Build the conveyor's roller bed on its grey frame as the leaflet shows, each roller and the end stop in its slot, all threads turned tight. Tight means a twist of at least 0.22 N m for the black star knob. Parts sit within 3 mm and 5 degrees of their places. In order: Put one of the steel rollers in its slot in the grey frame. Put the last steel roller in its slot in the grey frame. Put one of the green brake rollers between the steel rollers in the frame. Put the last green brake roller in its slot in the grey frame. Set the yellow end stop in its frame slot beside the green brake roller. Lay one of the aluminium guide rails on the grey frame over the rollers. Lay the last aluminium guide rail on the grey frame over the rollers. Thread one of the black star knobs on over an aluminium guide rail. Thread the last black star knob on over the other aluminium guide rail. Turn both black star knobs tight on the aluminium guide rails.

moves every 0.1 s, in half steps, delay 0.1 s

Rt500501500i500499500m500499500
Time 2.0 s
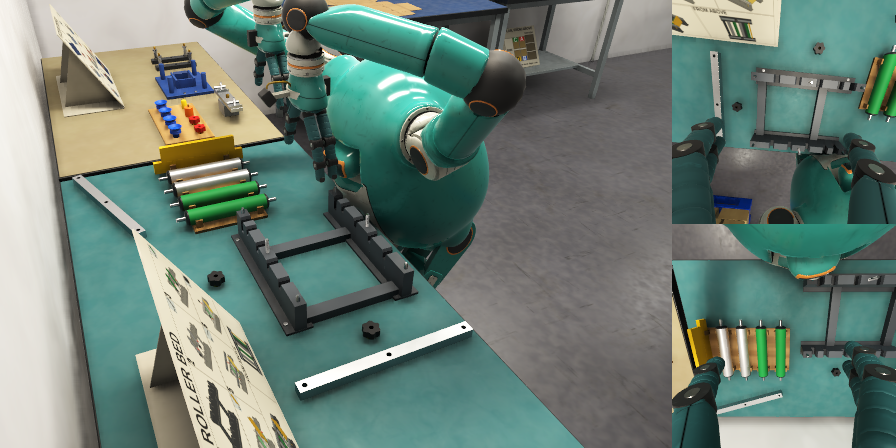C534 R470615548500600500547500412126t500425646i512574647m488574647e427586601 L492616471501600500453500588126t500575645i512426647m488426647e561575450

Rt500509500i500491500m500491500
Rt500512500i500488500m500488500
Rt500511500i500489500m500489500
Rt500508499i500490499m500490499
Rt500507500i500489500m500489500
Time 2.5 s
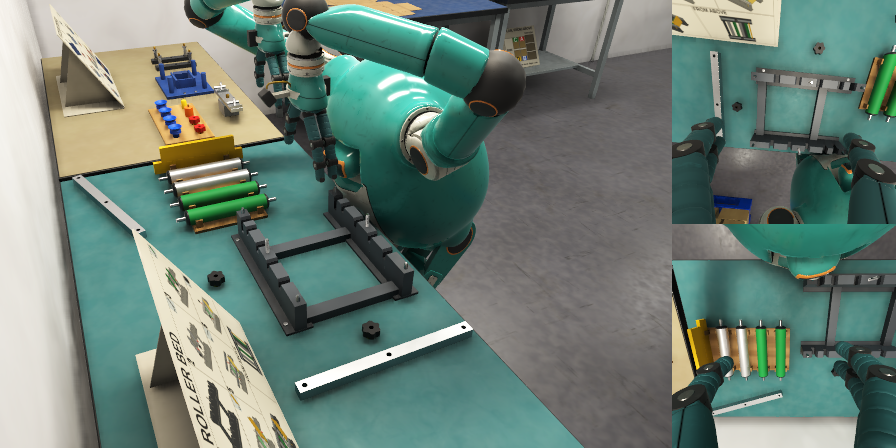C534 R470615548500600500547500412107t500437646i512561647m488561647e427586601 L492616471501600500453501588126t500575645i512426647m488426647e561575450

Rt500506500i500489500m500489500
Rt500506500i500488500m500488500
Rt500507500i500489500m500489500
Rt500508500i500489500m500489500
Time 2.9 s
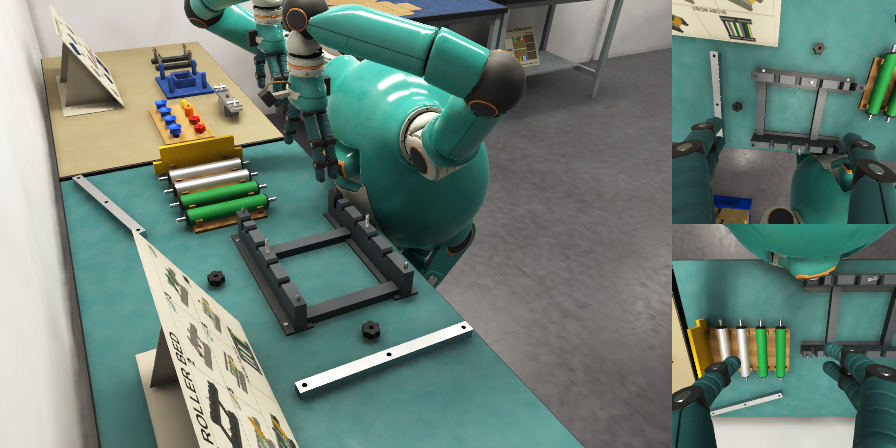C534 R470615548500600500547500412089t500444646i512550647m488550647e427586601 L492616471501600500453501588126t500575645i512426647m488426647e561575450

Rt500508500i500488500m500488500
Rt500509500i500488500m500488500 B499500501
Rt500509500i500495500m500495500 B493503511
Rt500509500i500495500m500495500 B482507528
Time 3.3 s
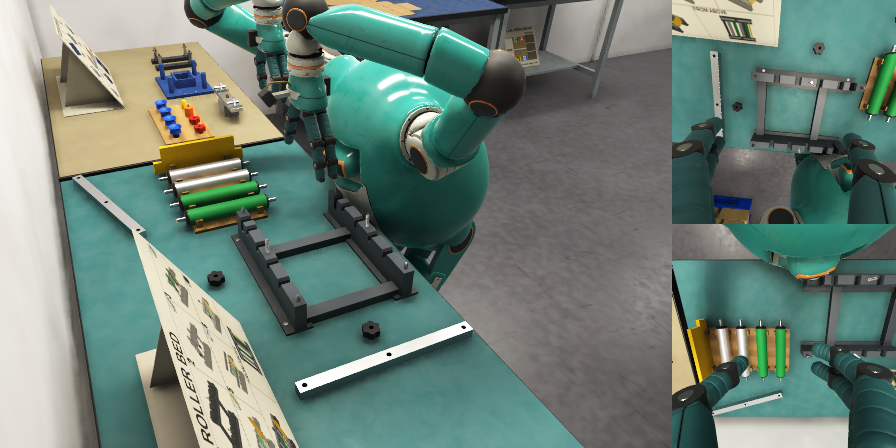C534 R471615547500600500547500412063t500454646i512535647m488535647e427586600 L493616471501600500453501588126t500575645i512426647m488426647e564575450

Rt500510500 B471510545
Rt500503499i500496499m500496499 B465512554
Rt500512498i500488498m500488498 B465512553
Rt500501500i500499500m500499500 B472510543
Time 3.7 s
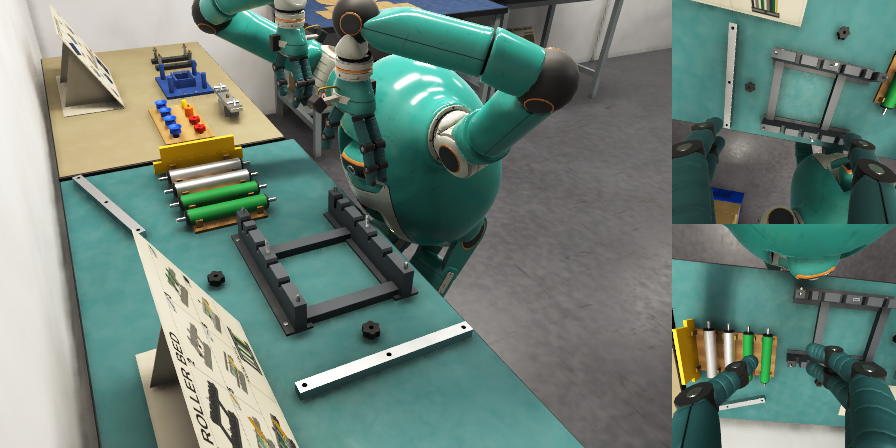C534 R485615541500600500557500418051t500463646i512532647m488532647e435586589 L516616468501600500443500582126t500575645i512426647m488426647e587575455

Rt500510498i500495499m500495499 B484506526
Rt500499501i500506501m500506501
hold
hold
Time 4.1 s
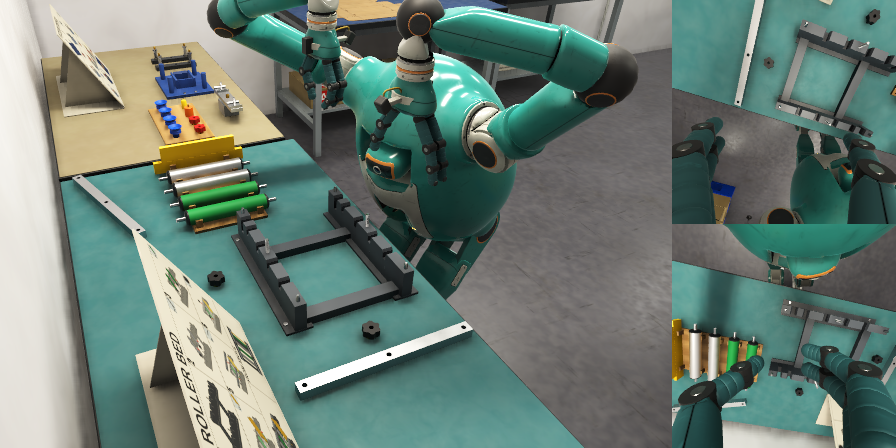C534 R497615537499600500564501423041t500470645i512528646m488528646e442586581 L534616467500600500436500577126t500575645i512426647m488426647e605575460

Ri500502500m500502500
hold
hold
hold
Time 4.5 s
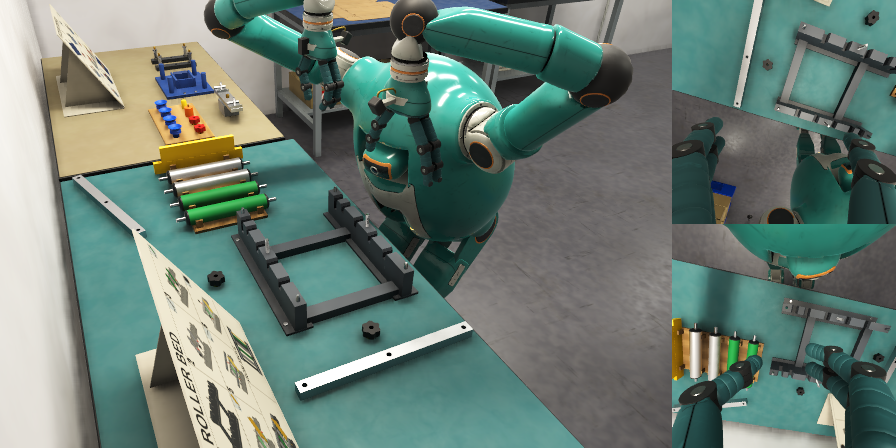C534 R496615537500600500564500423047t500467646i512531647m488531647e442586581 L533616467501600500436500577126t500575645i512426647m488426647e605575460

R496502501500504500500
R492506503500510500500
R487512508500520500500
R481516511500528500500
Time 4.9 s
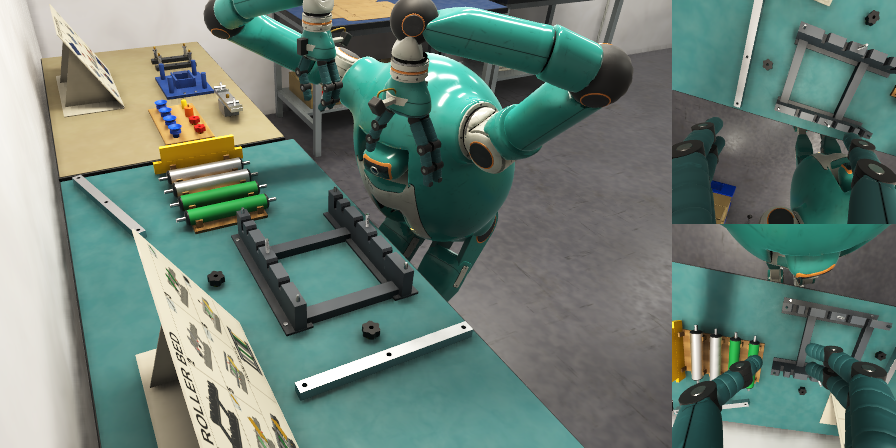C534 R495616538500600500560500420047t500467646i512531647m488531647e441586583 L533616467501600500436500577126t500575645i512426647m488426647e605575460

R475520512500534500500
R472522512500536500500
R472522512500538500500e490504538
R474522512500538500500e492502540
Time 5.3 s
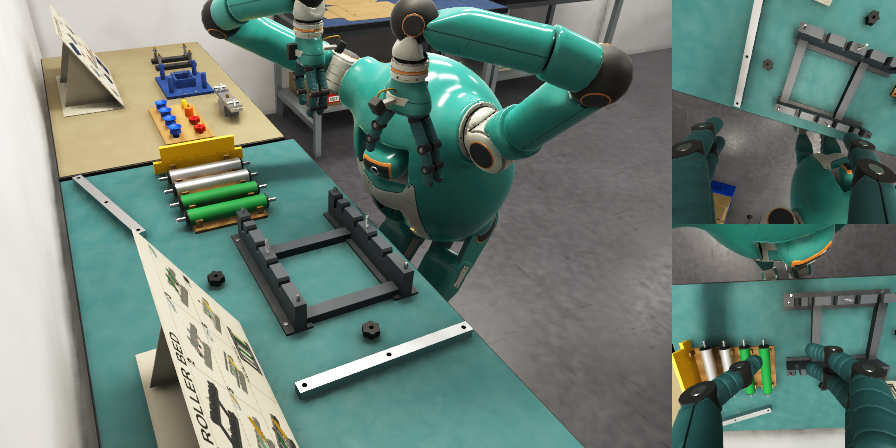C534 R490620540500600500540500408047t500467646i512531647m488531647e439588588 L533616467501600500436500577126t500575645i512426647m488426647e605575460

R474522514500538500500
R474522512500538500500
R474520512500538500500
R474520512500538500500
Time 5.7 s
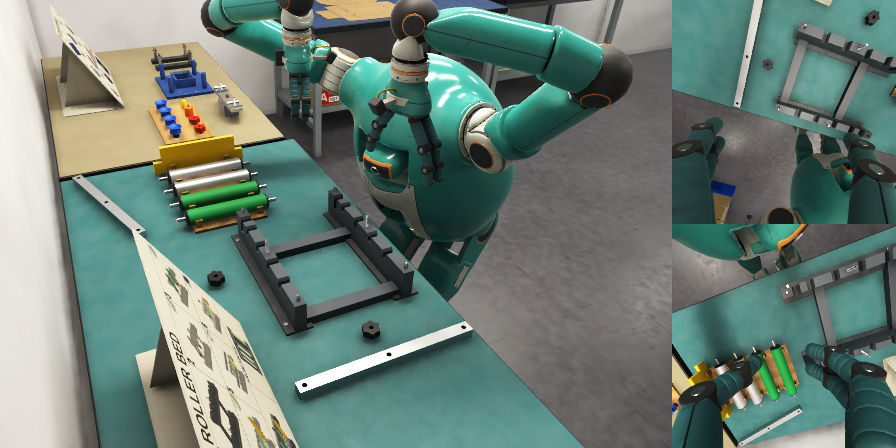C534 R484626543500600500508500400047t500467646i512531647m488531647e436590598 L533616467501600500436500577126t500575645i512426647m488426647e605575460

R474522514500538500500
R474522514500538500500e495506537
R472522512500538500500e497504537
R474522512500538500500e497506535
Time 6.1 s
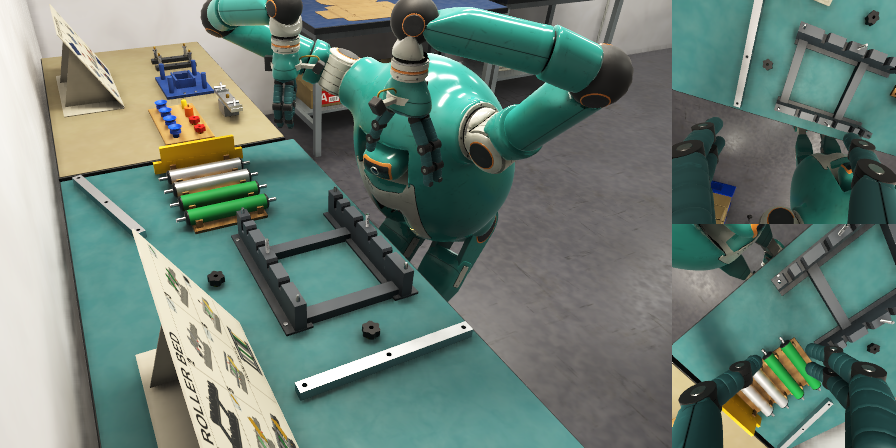C534 R478630546500600500479500402047t500467646i512531647m488531647e435592606 L533616467501600500436500577126t500575645i512426647m488426647e605575460

R474522512500538500500e499508533
R474522514500538500500
R474522514500538500500
R474520512500536500500
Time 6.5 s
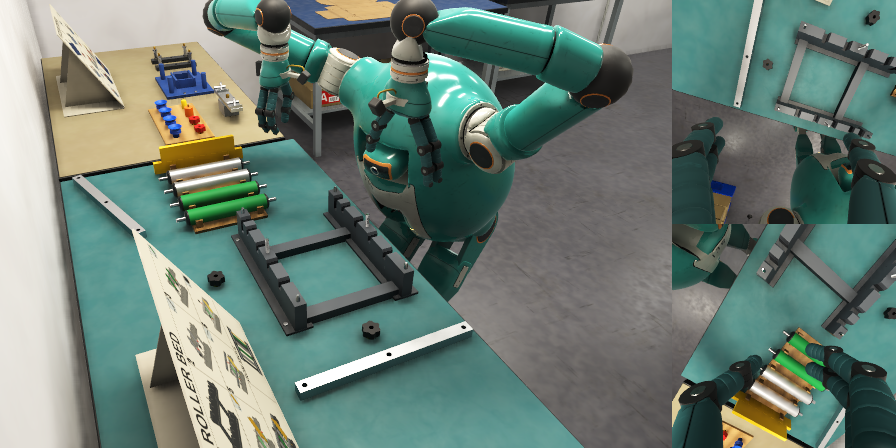C534 R472635549500600500451500413047t500467646i512531647m488531647e435594613 L533616467501600500436500577126t500575645i512426647m488426647e605575460

R472522512500536500500
R474522512500538502500
R474522512500538502500
R474522514500538500500
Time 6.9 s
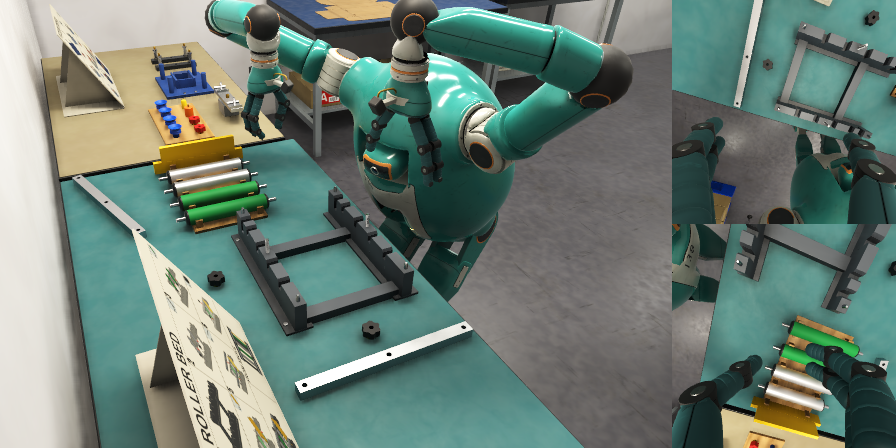C534 R466639551500600500431500428047t500467646i512531647m488531647e435596618 L533616467501600500436500577126t500575645i512426647m488426647e605575460

R474522514500538500500
R474522512500538500500e506502525
R474520512500538500500
R474520512500538500500
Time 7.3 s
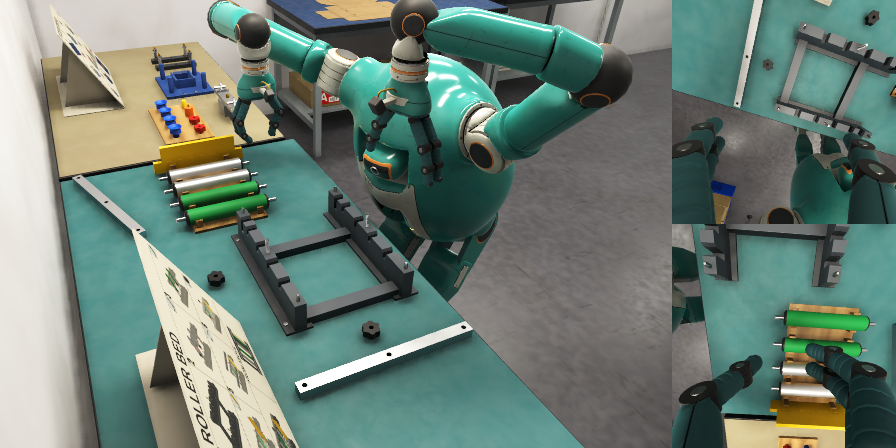C534 R461644554500600500413500451047t500467646i512531647m488531647e436598624 L533616467501600500436500577126t500575645i512426647m488426647e605575460

R474522514500538500500
R472522512500538500500
R474522512500538500500
R474522512500538502500
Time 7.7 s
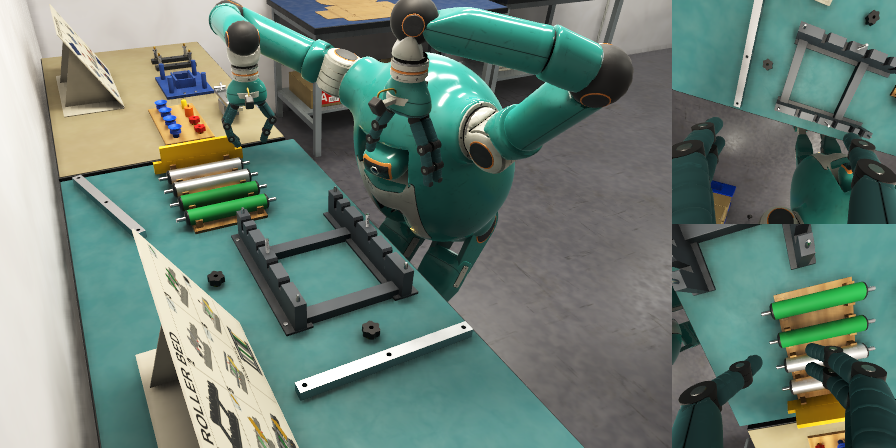C534 R454650557500600500402500482047t500467646i512531647m488531647e437600630 L533616467501600500436500577126t500575645i512426647m488426647e605575460

R474522514500536502500
R474520514498536500500
R474522512500538500500
R472522512500538500500
